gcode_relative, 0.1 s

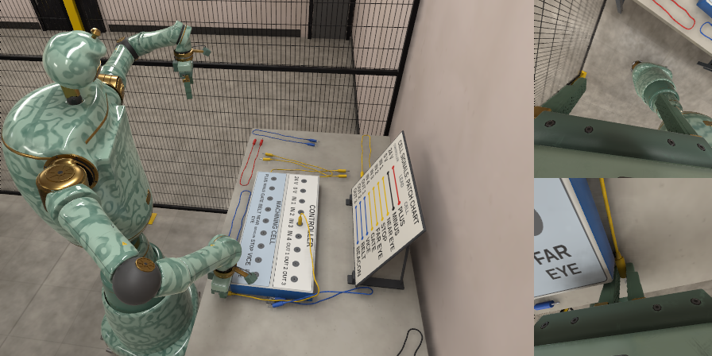R 377 -305 13, -10 3 -99, -29 -96 0, 12. L 301 407 326, 0 0 -100, 0 -100 0, 110. Base. Camera 457 -933 1024, 7 74 -67, 99 -12 -2

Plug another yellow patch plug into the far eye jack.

T1 G91 G1 X-0.2 Y0.1 Z8.0 A0.0 B0.0 C0.0 S0.1
